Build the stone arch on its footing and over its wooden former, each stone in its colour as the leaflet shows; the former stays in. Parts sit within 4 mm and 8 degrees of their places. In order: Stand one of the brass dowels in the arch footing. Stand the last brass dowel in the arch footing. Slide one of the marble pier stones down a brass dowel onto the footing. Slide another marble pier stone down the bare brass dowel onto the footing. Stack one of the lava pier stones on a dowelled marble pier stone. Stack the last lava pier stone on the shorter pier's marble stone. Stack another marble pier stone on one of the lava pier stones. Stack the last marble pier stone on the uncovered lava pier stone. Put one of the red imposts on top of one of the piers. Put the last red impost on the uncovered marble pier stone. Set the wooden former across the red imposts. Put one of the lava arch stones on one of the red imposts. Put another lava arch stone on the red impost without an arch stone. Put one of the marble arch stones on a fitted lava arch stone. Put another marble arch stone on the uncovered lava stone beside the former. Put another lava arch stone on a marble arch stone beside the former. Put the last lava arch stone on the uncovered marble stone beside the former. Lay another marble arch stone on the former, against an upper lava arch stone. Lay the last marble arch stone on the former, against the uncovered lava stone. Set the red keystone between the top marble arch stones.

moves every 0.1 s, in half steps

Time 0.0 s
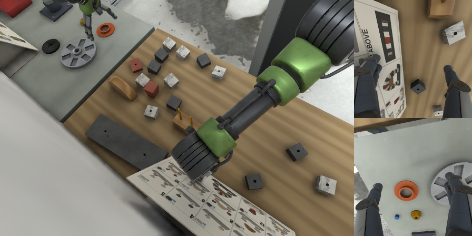C564 R397660440500600500434500425126t500425646i512574647m488574647e466571432 L510660289500600500566500575126t500575645i512426647m488426647e564574324

R504496500t500501500i500499500m500499500 L504498502t500499500i500501500m500500499
R508498494498500502500t500509500i500491500m500491500 L506504504500500504500t500491500i500509500m500509500
R512500486494502502500t500512500i500488500m500488500 L510510510500498508500t500488500i500512500m500512500
R522502472488504504500t500511500i500489500m500489500 L516520520498498516500t500489500i500511500m500512500
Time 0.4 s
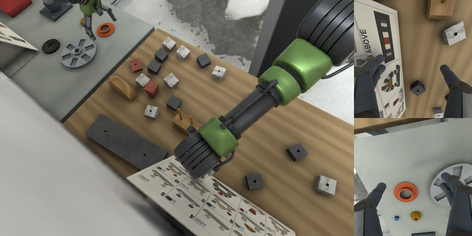C564 R398660439499600498433498425111t500435646i512563647m488563647e467572432 L510661290498600500566501575112t500565646i512436647m488436647e566576325

R527502458482504506500t500510499i500490499m500490499 L524524528496496522500t500489500i500511500m500511500
R539502447478504508500t500511500i500489500m500489500 L534524534494496530500t500489500i500511500m500512500
R545500441474506510500t500511500i500489500m500489500 L540514535494494534500t500489500i500511500m500512500
R553498435470506512500t500512500i500488500m500488500 L548502535494492538500t500489500i500511500m500512500
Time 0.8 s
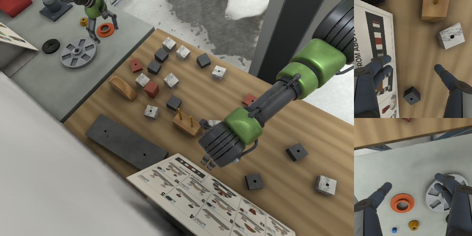C564 R404661429494599485432485429086t500448646i512551647m488551647e477581431 L515665295481598497562515577086t500553646i512449647m488450647e580588334

R557496431468506512500t500511500i500489500m500489500 L554488535495492540500t500489500i500511500m500512500
R563494427466506514500t500511500i500489500m500489500 L563474541497490542500t500489500i500511500m500512500
R569492423464506514500t500511500i500488500m500488500 L571462549499490542500t500489500i500511500m500512500
R577488421460506515500t500512500i500488500m500488500 L581452565507490544500t500489500i500512500m500512500
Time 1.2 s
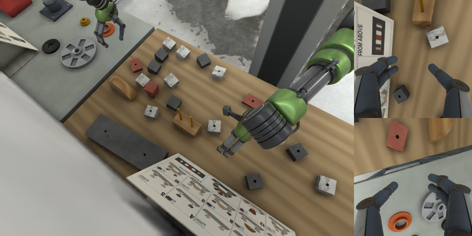C564 R414660416485593467431466436059t500461646i512537647m488537647e494591432 L525660303458591493552530580059t500539646i512462647m488464647e601598348

R581484419458506513500t500512500i500488500m500488500 L591446583513488546500t500488500i500512500m500512500
R583482417458508511500t500512500i500488500m500488500 L587446595523488550500t500488500i500512500m500512500
R583482417458508507500t500503500i500499500m500499500 L575448601529486554500t500491500m500507500
R585482419458508505500t500508498i500494499m500494499 L553448591533482558500t500493498i500506499m500505499
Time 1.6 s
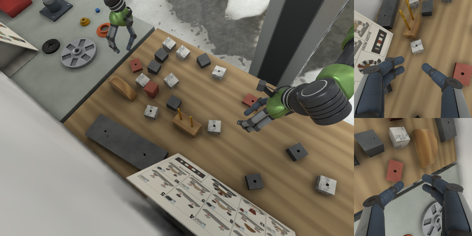C564 R427657402478582447431449449038t500472646i512528647m488528647e511598433 L538651318434575500537533587034t500526646i512474647m488476647e622600367

R585484419458508501500t500505500i500495500m500495500 L537446578535478558500t500496500i500504500m500504500
R585486421458508499500t500507498i500494499m500494499 L521440560533476560500t500494498i500505499m500505499
R585488421458508495500t500514496i500489497m500489497 L509434548533476560500t500487496i500510497m500510497
R585490423458508493500t500503499i500497499m500497499 L488434536533480560500t500497499i500503499m500502499
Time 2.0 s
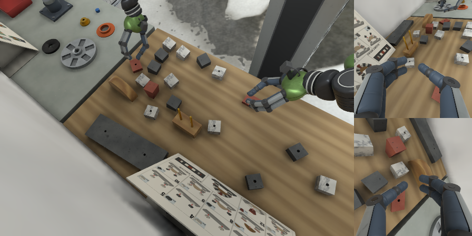C564 R442655388476567430428439466018t500484643i512519645m488519645e526600434 L541640329413549501515524596017t500517643i512482645m488483645e630597383

R587492421458508489500t500507498i500493498m500493498 L464440526533486562500t500493498i500506499m500506499
R587496421458510483500t500493503i500503502m500503502 L432458517533496558500t500506503i500497502m500496502
R589498421458510479500 L402480509533508550500
R587500423458510475500 L394494503530514538500
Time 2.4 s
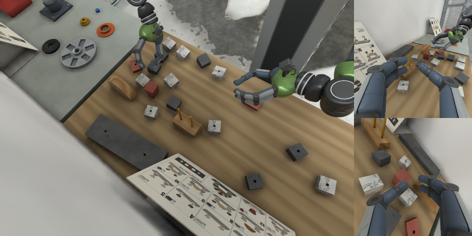C564 R456653374477551417421441485023t500479645i512520646m488520646e537601436 L528632332402519506508508599023t500520645i512480646m488481646e630598381

R585504423456510471500 L404500499524516526500
R581506425458508467500 L434500499516512516500i500499500
R579506429458508465500 L464498500m500499500
R575504433460506463500
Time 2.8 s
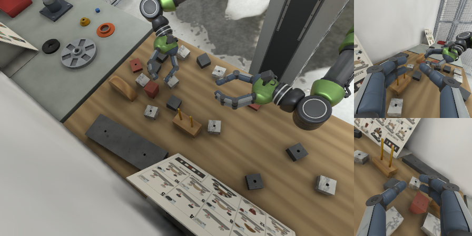C564 R470654360480534408410456503026t500478646i512520647m488520647e543600438 L517632332401509514514500599025t500522646i512479647m488479646e623600369

R571506437461506459500
R565508437463504458500
R557510437465504456500
R549514439469502458500
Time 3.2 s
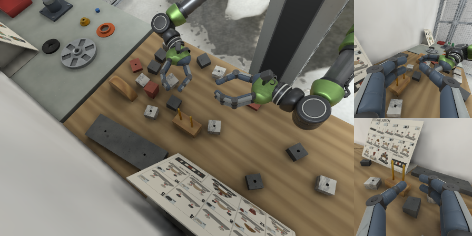C564 R481655349484518403403481513026t500478646i512520647m488520647e542600439 L517632332401509514514500599025t500522646i512479647m488479647e623600369

R541518443474500462500
R529522452480500470500
R520522464486500480500
R510518478
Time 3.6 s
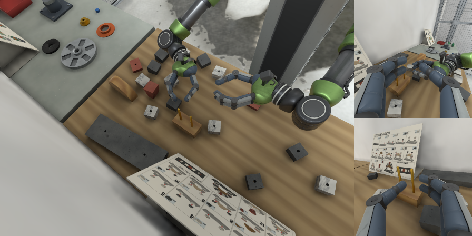C564 R485658341486509401401498514026t500478646i512520647m488520647e535601436 L517632332401509514514500599025t500522646i512479647m488479647e623600369

R506512486
R504506494498498498500
hold
R502500500
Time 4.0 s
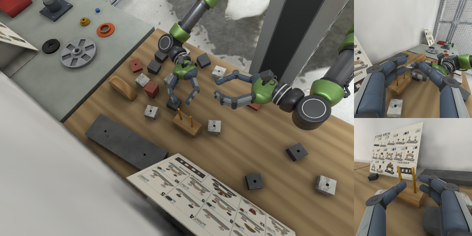C564 R486659340487508401401500514026t500478646i512520647m488520647e533601434 L517632332401509514514500599025t500522646i512479647m488479647e623600369

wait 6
L502500502
R502498502 L504500502
hold
hold
L502498502
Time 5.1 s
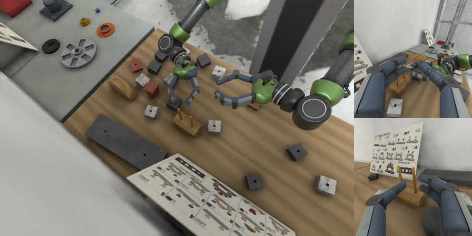C564 R486659340487508401401500513026t500478646i512520647m488520647e533601434 L517632332401509514514500599025t500522646i512479647m488479647e623600369

hold
hold
R498500484
R494502468500502500500
R491502456
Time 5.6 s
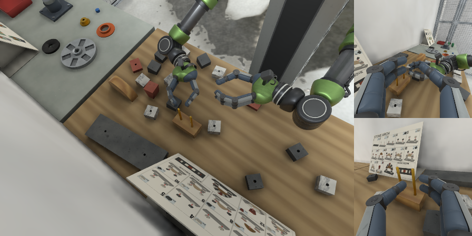C564 R485660337486508401401500514026t500478646i512520647m488520647e531600433 L517632332401509514514500599025t500522646i512479647m488479647e623600369

R491504456t500504500i500497500m500497500
R494502464t500503499i500497499m500497499
R498502474t500503500i500497500m500497500
R500500486t500503499i500498499m500498499
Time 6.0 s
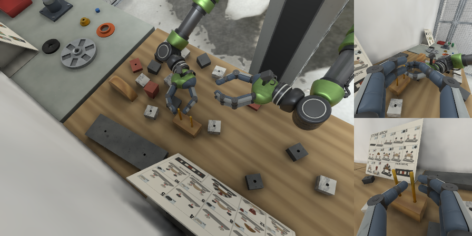C564 R484660330486508401401500514020t500481645i512518646m488518646e527600429 L517632332401509514514500599025t500522646i512479647m488479647e623600369

Rt500504499i500497499m500497499
Rt500501500i500499500m500499500
Rt500502500i500498500m500498500
Rt500503501i500497501m500497501
Ri500496501m500496501
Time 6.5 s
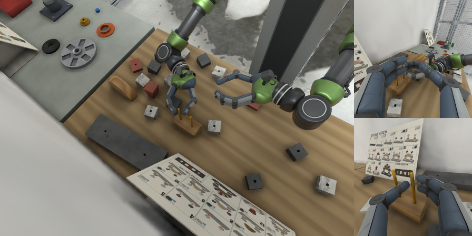C564 R484660330486508401401500514013t500485645i512515646m488515646e526600429 L517632332401509514514500599025t500522646i512479647m488479647e623600369

Rt500504500i500496500m500496500
Rt500505500i500495500m500495500
Rt500505500i500495500m500495500
Rt500502500i500495500m500495500
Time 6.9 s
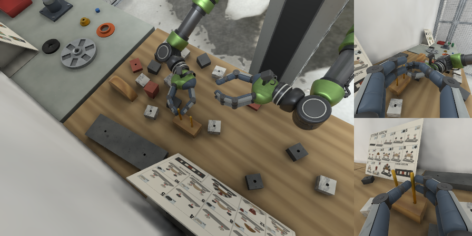C564 R484660330486508401401500514005t500489646i512511647m488511647e526600429 L517632332401509514514500599025t500522646i512479647m488479647e623600369

Rt500502499i500498499m500498499
Rt500505498i500497498m500497498
hold
Rt500506498i500496499m500496499
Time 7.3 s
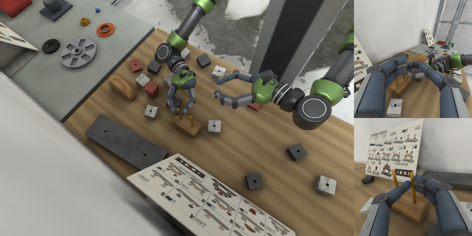C564 R484660330486508401401500514004t500489646i512511647m488511647e526600429 L517632332401509514514500599025t500522646i512479647m488479647e623600369

hold
hold
R502480502
R502462502
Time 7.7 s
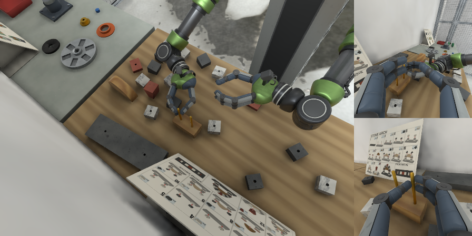C564 R484659330486508401401500514004t500489646i512511647m488511647e527600429 L517632332401509514514500599025t500522646i512479647m488479647e623600369

R502440502
R500426504
R484402516
R466386532
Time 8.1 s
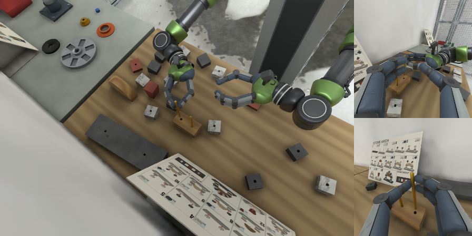C564 R482646331486509401401500514004t500489646i512510647m488510647e533601434 L518632332401509514514500599025t500522646i512479647m488479647e623600369

R451378547
R443382553
R447400549
R459422539
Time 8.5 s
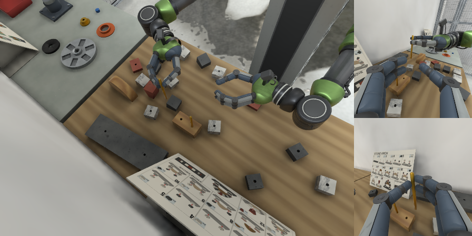C564 R473627340486509401401500514004t500489646i512510647m488510647e537601437 L517632332401509514514500599025t500522646i512479647m488479647e623600369

R474452524
hold
hold
hold
hold
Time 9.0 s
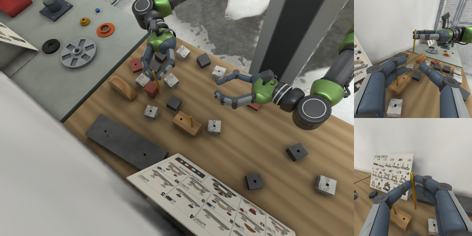C564 R471623342486509401401500514004t500489646i512510647m488510647e537601437 L517632332401509514514500599025t500522646i512479647m488479647e623600369

B501500500
B509500500
B522499500
B533499500
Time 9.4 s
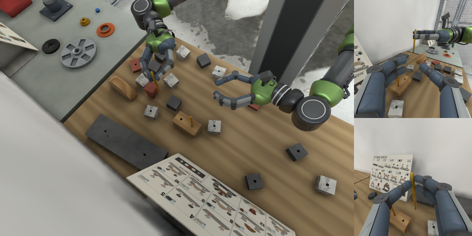C564 R469622340486508401401500514004t500489646i512510647m488510647e534601434 L516631330401509514514501599025t500522646i512479647m488479647e620600366

B538499500
B535499500
B523499500
hold
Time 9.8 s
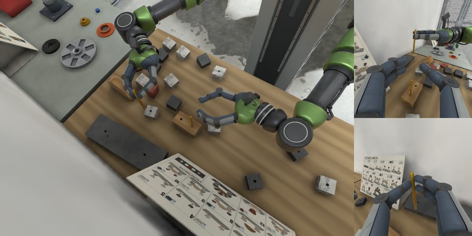C564 R457624326486509401401500514004t500489646i512510647m488511647e525601423 L503633317401509514514499599025t500522646i512479647m488479647e611600356

hold
hold
hold
hold
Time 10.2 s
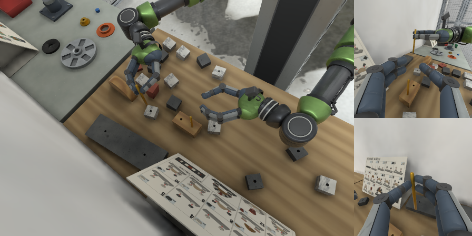C564 R460622330486508401401500514004t500489646i512510647m488511647e526600424 L507631321401509514514501599025t500522646i512479647m488479647e612600357

hold
hold
hold
hold
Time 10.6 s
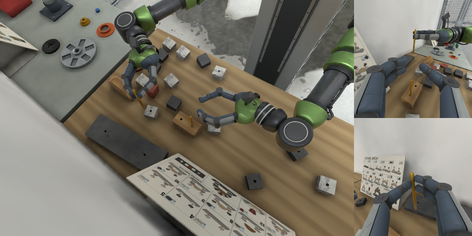C564 R458623328486509401401500514004t500489646i512510647m488511647e525601423 L504633318401509514514500599025t500522646i512479647m488479647e611600356

Rt500504499i500495498m500495498
hold
hold
hold
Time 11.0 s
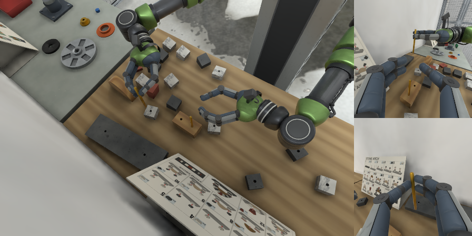C564 R459622329486508401401500514004t500489646i512510647m488510647e525601424 L506632319401509514514500599025t500522646i512479647m488479647e611600356

R500506500e500506500 L500506500e500506500
R502520502e502520500 L502520502e500520500
R504536504e500536500 L504538504e500536500
R504552504e498548500 L504554504e498548498
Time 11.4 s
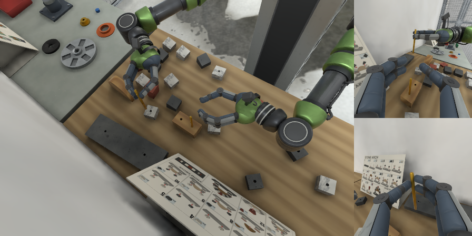C564 R459626329486508401401500514004t500489646i512510647m488510647e525603424 L505635319401509514514500599025t500522646i512479647m488479647e611603356

R502560502e498552498 L502560502e498552498
R500560500e498554498 L500558500e498554496
R500556500e498554500 L500554500e498554498
R502552500e500554500 L502554500e500554500
